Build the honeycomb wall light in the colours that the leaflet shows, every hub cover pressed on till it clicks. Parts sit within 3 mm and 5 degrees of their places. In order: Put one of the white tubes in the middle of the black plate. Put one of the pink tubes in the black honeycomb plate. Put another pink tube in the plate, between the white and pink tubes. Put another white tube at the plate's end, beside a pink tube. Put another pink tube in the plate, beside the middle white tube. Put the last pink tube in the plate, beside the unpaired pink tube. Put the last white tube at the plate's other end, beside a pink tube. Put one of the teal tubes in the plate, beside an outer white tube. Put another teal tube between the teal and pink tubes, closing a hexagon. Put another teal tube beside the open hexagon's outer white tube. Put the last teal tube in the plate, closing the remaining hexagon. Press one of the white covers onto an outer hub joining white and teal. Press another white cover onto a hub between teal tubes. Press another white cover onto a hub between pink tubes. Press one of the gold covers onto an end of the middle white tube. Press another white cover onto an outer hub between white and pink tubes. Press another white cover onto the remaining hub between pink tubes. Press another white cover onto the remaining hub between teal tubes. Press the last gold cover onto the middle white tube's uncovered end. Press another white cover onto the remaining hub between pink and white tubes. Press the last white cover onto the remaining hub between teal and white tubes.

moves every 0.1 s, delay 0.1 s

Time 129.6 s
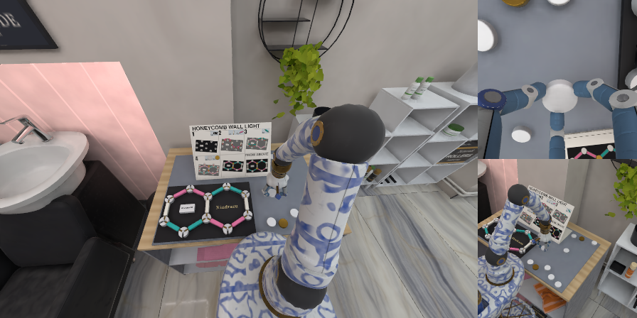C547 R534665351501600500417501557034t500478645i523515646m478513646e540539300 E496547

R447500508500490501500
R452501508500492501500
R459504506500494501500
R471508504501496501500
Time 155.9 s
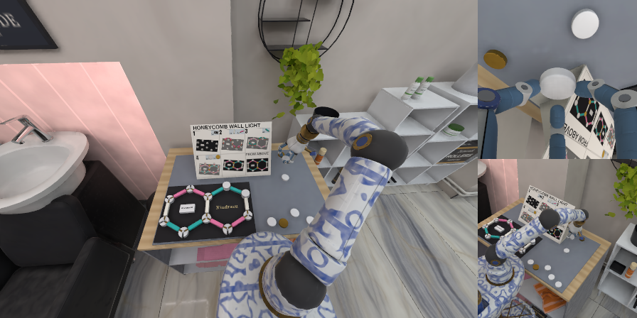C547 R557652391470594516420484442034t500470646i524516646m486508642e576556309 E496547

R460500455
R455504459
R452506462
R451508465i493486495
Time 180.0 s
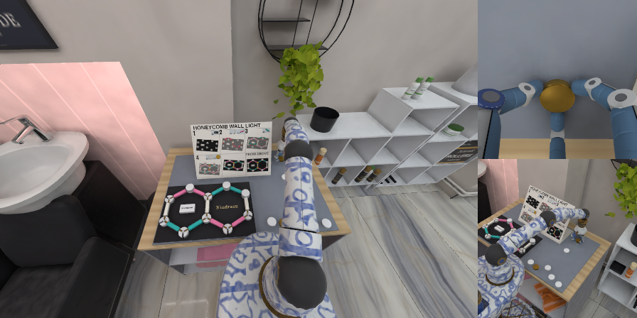C547 R565680420500600501409500542038t500473647i523513647m476514646e549593343 E496547

Rt500512495i486493494m514492494
Rt500512495i486492493m515491493
hold
hold
R500491499t500521491i475486486m525485486
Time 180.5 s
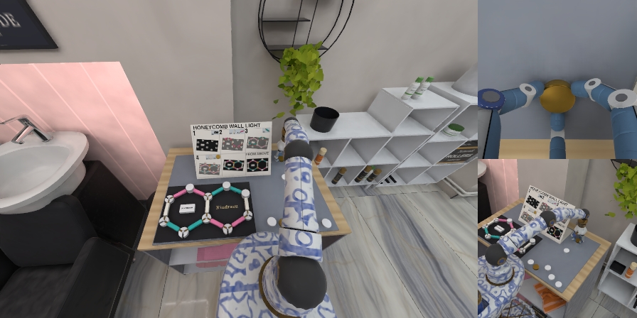C547 R565680420500600500409500542036t500475646i522513646m477514646e549593343 E496547

R499480497t500532482i463479472m537478472
R497471491t500533481i462478471m539477470
R495465484
R490467469t500533480i461478470m540477468e487447478
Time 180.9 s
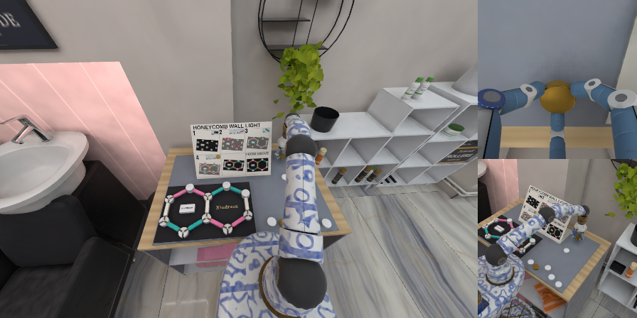C547 R564670417500600501410500543034t500476646i521513645m477513646e549586341 E496547

R486473454t500534479i460477468m542476466
R481479447
R475484447m542475465
R466490454
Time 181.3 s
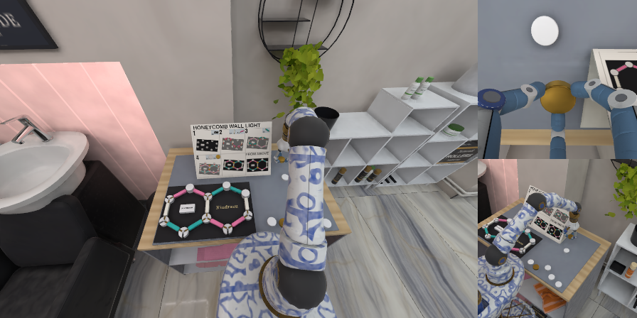C547 R556659394500600502410499543034t500476646i522513645m478514646e541556324 E496547

R457495459
R451499465
R446502470
R444504475
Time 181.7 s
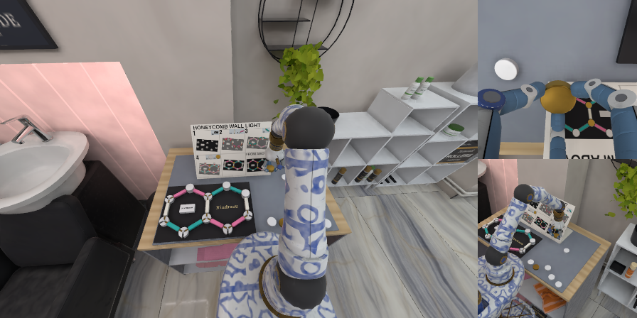C547 R535658378500600501410500543034t500476646i522513645m478514646e532546313 E496547

R443506477
R443506479
R444506480
R443506479
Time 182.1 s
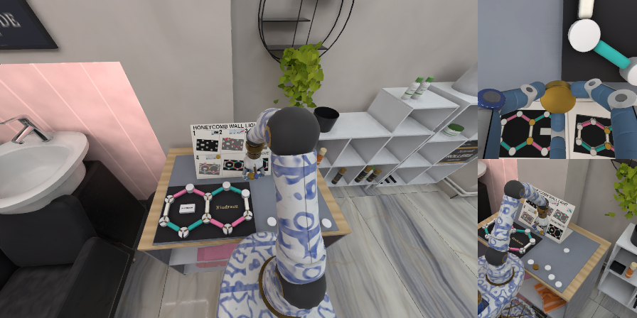C547 R510660368501600501409500543034t500476646i522513645m478514646e522544308 E496547

R442506480e473502493
R443506480e472504493
R443506481
R445506481
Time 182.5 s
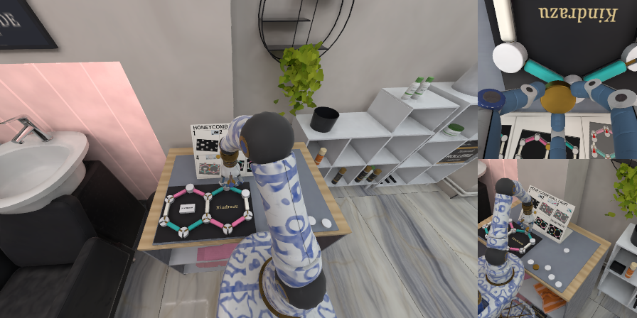C547 R484663359501600501409500543034t500476646i522513645m478514646e510545305 E496547

R448506482
R456507485500501501500
R465510488i459478468
R476513492
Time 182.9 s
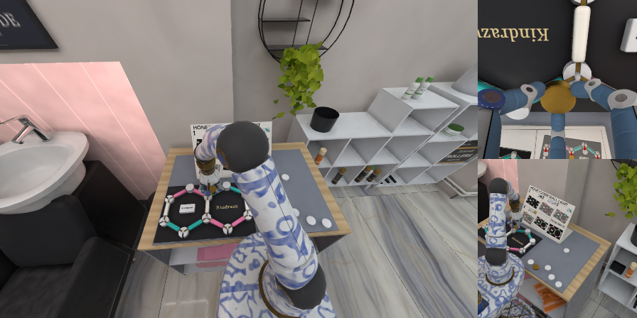C547 R466666353501600500410500543034t500476646i522513645m478514646e502548304 E496547

R487514495
R495509498
R498503499
hold
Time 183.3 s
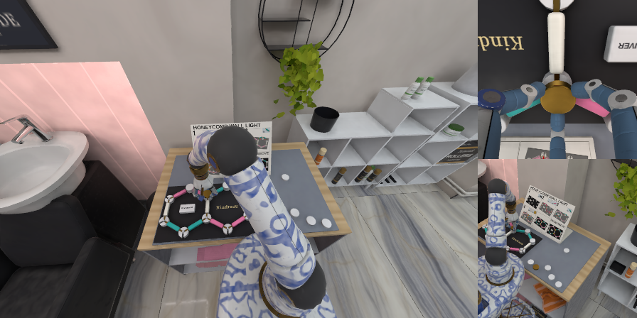C547 R460671351500600500410500543034t500477645i521514645m477514646e497552304 E496547

hold
R502501500
R503502499
R502503499
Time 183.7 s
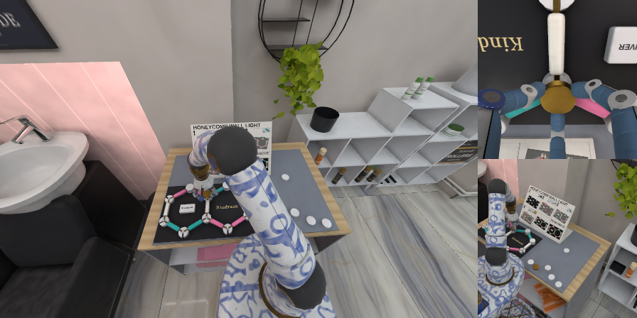C547 R461671351500600501410500543034t500477645i521514645m477514646e497552305 E496547

R501504499
R501505500
R500505500
R500505500
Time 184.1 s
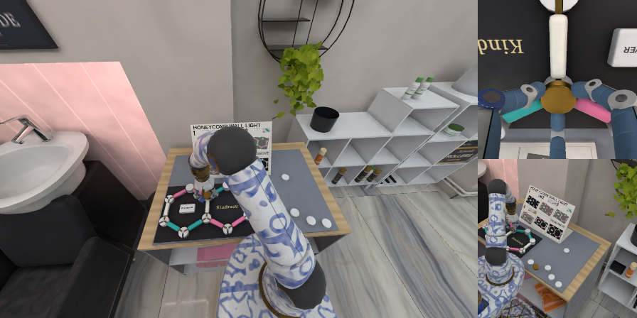C547 R461674350500600501410500543034t500477645i521514645m477514646e496553305 E496547

R501505500t499533480m543476464
R501507500
R500508500m542476465
R500510501
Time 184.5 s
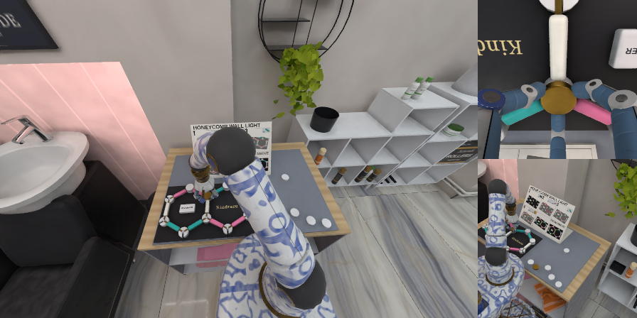C547 R461674351500600501410500543034t500477645i521514645m478514645e496553306 E496547

R500511501t500533479i460475467m541475467
hold
hold
R501506500t500518492i476486488m524486488
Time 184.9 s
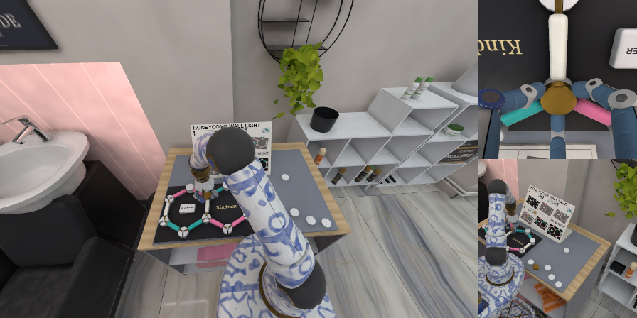C547 R461674351500600501410499543034t500477645i522514645m478514645e495553306 E496547

R501501500t500500501i499500500m501500500
Rt500499500i500501500m500501500
Rt500499500i501500500m500501500
Rt500499500i501500500m499500500
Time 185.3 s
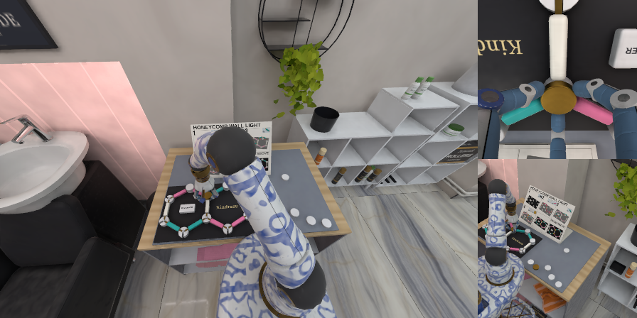C547 R461674350500600501410500543039t500474645i524515646m476515646e496553306 E496547

R500501500t500498500i501500500m499500500
Rt500494500i504502500m495502500
R500499500t500492500i505502500m494502500
R501492501t500494501m496501500
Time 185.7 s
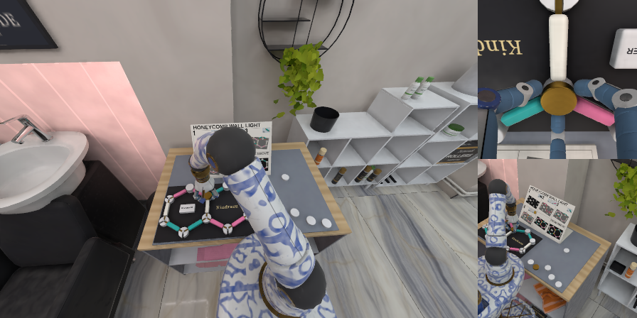C547 R461674350500600500410500543045t500471645i526516646m473516646e496553306 E496547

R502484501m499500501
R513480504
R526480508
R538486512
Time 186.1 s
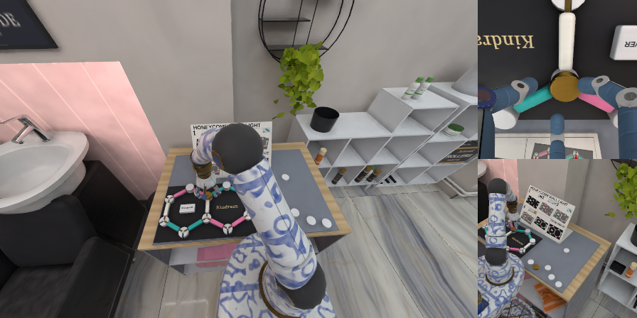C547 R467666352500600501410500543052t500466646i529517646m471517647e502548303 E496547

R546494515
R550499516
R550500516
R550500515
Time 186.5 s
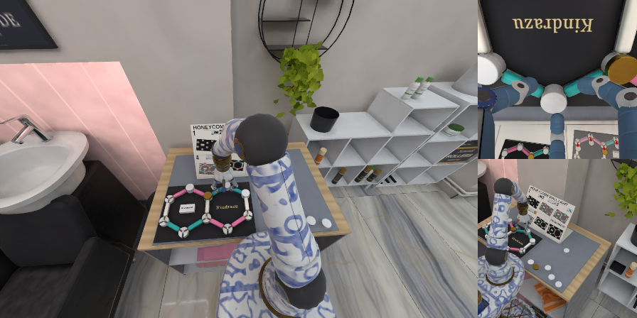C547 R488665359500600500410499543052t500466646i530517646m471517647e512545306 E496547

R549500515e516499506
R550500516500500499500e516500507
R549499516
R549499516
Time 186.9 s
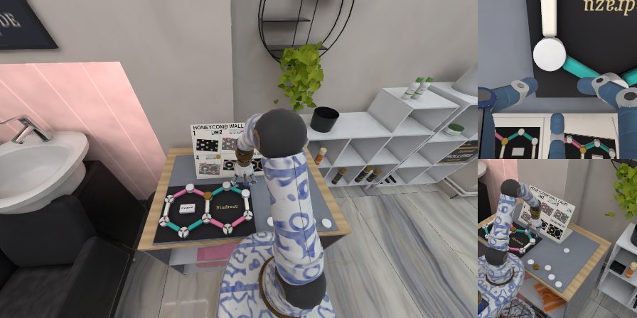C547 R507665365500600500410500543052t500466646i530517646m471517647e519545308 E496547

R550500515
R550500515
R550500516
R549500516
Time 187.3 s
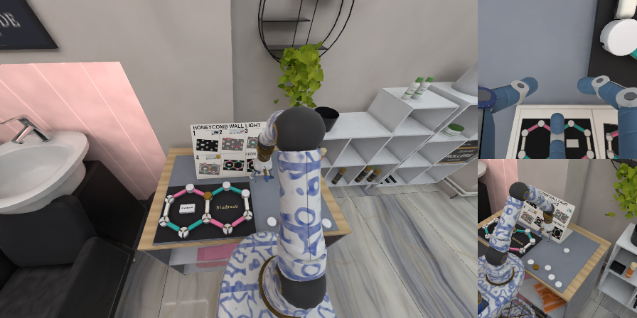C547 R529665372500600500410500543052t500466646i530517646m471517647e528546312 E496547

R550500516
R549500515
R548501515
R542506513
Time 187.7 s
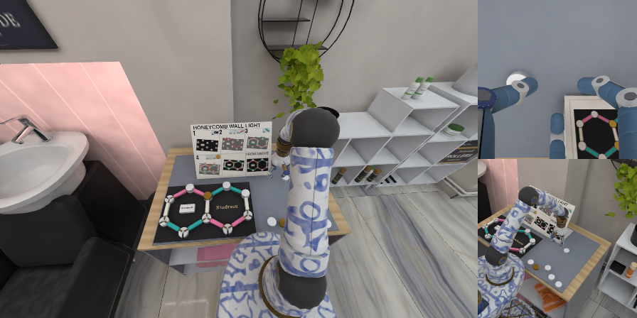C547 R554665381500600500410500543052t500466646i530517646m471517647e541551319 E496547

R533514510
R520519506500500499500
R509520503
R502513501
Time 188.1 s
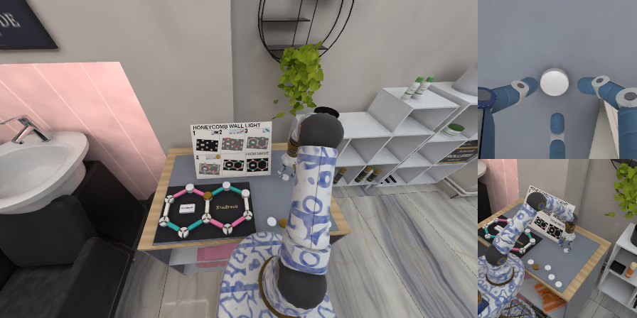C547 R564673384500600499410500543052t500466646i530517646m471517647e547557324 E496547

hold
hold
hold
R500505500
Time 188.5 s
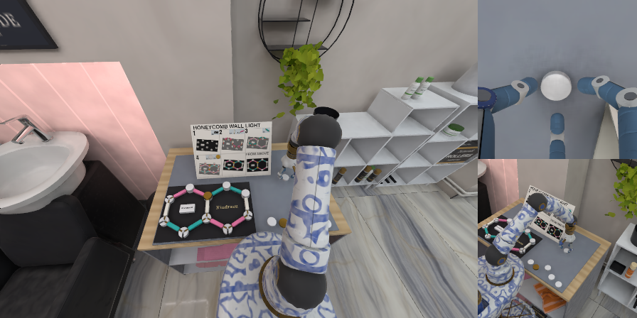C547 R564674384501600500410501543052t500466646i530517646m471517647e547558325 E496547

R501510500
R501511500
R501509500501500501500
R500507499
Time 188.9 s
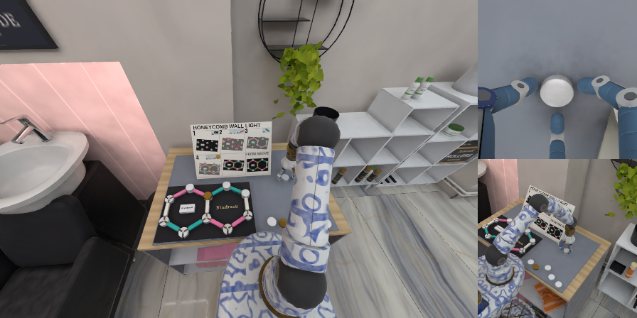C547 R565678384500600500410500543052t500466646i530517646m471517647e547560326 E496547

R500505499
R500503500
hold
Rm499500500
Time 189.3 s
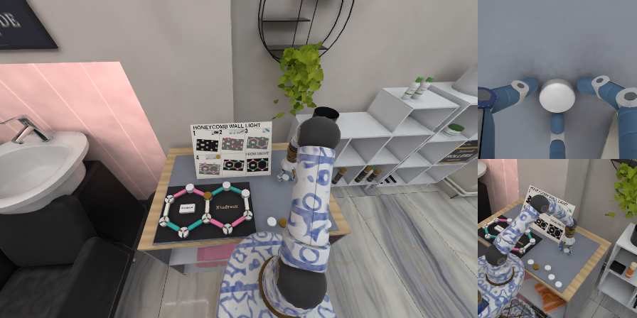C547 R565680384500600501410499543051t500466646i529517646m471517647e548561327 E496547

hold
Rt500502500i499499500m502498500
Rt500504500i497498500m504497500
Rt500504500
Rt500504500i497498500m505497500
Rt500504500i497498500m505498500
Rt500504501i497498501m505498500
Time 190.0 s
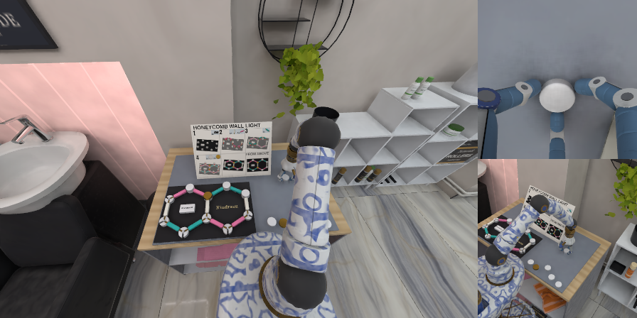C547 R565680384500600501410499543043t500471646i526515646m475514647e548561327 E496547

Rt500504501i497498501m505497500
Rt500499500i496498500m501499500
Rt500505498i494497498m506496497
Rt500510496i488493495m512493494
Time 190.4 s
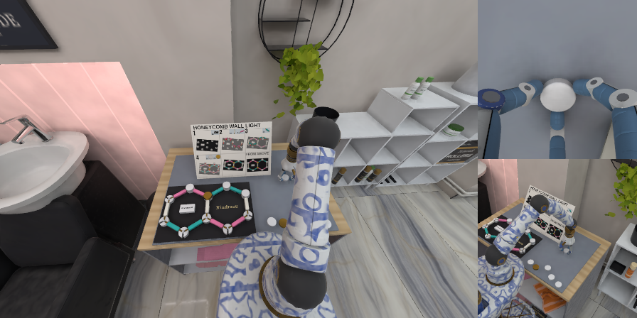C547 R565680384500600500410500543039t500472647i524514647m477513647e548561327 E496547

Rt500515494i484491492m518490491
hold
Ri485491493m516490493
hold
hold
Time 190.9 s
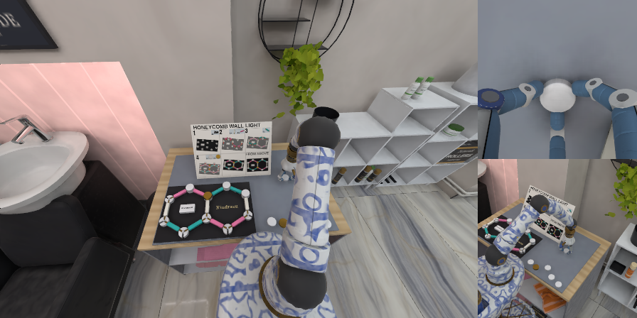C547 R565680384500600500410500543036t500474646i523514646m478513646e548561327 E496547

R499490500t500522490i474485485m527484484
R498479500t500533480i462478471m539477469e492489492
R490471497t500536478i459476467m541476465e488484488
R479469495
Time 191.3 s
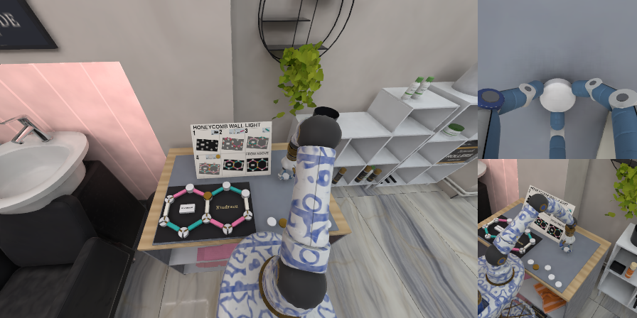C547 R564675384500600501410499543035t500475646i523514646m479512646e547558325 E496547

R462477491i460476468
R447490487t500534479m540475466
R440497486
R440499485
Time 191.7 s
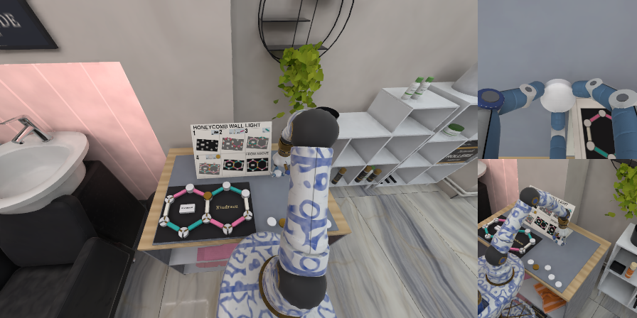C547 R548666380500600501410500543034t500475645i523514645m479513646e538550318 E496547

R440500486
R438501486
R438500485
R439500485
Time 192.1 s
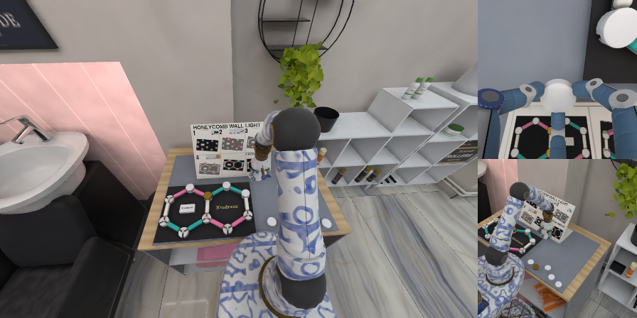C547 R521666373500600501410500543034t500475645i522514645m479513646e526547313 E496547

R440500485
R438500486
R439500485e470505493
R439500485
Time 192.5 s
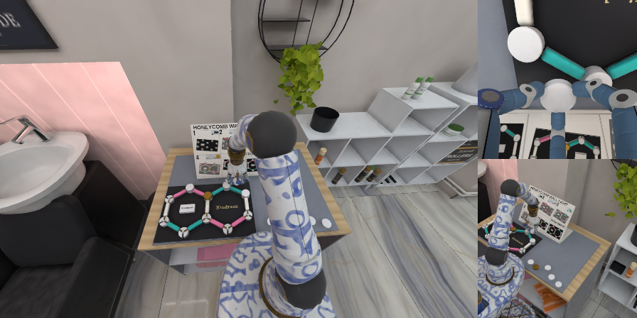C547 R494666366500600501410500543034t500475645i522514645m479513646e514547310 E496547

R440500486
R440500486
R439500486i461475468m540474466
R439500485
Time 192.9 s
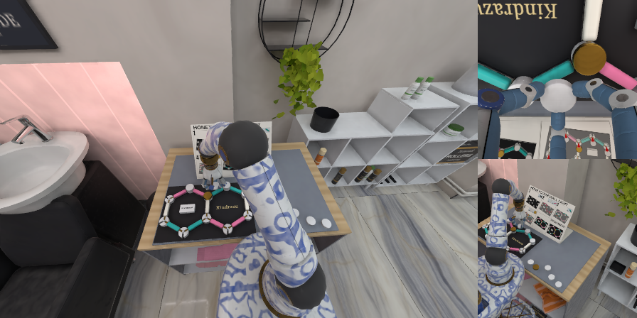C547 R463666359501600501410500543034t500475645i522514645m479513646e497553306 E496547

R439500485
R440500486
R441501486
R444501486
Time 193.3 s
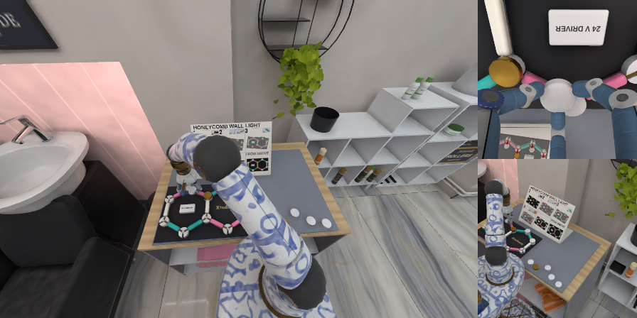C547 R439666353501600501410500543034t500475645i522514645m480513646e487559305 E496547

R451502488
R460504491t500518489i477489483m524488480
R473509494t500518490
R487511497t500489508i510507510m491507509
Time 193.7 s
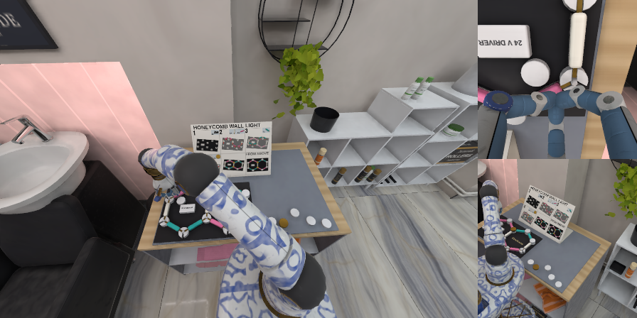C547 R417667348501600501410500543000t500492638i506502636m496501637e476570303 E496547

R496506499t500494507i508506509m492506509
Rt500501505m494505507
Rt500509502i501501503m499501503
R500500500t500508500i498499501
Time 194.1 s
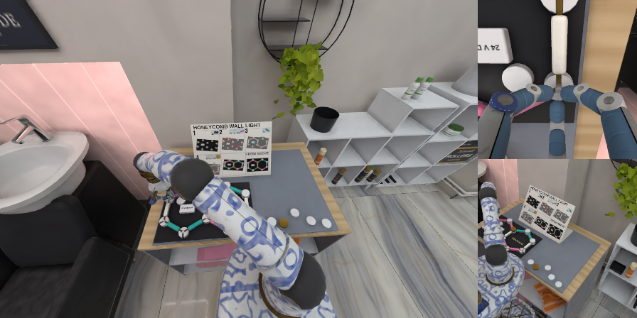C547 R414670347500600501410500543010t500487646i512507646m489506646e474573303 E496547

R500497500501498501500t500492499i502501500m496502500
R501492499503495502500t500484500i508504500m491505500
R503489499506491504500t500479500i513507500m486508500
R504488500509487506500t500481500i516509500m484509500
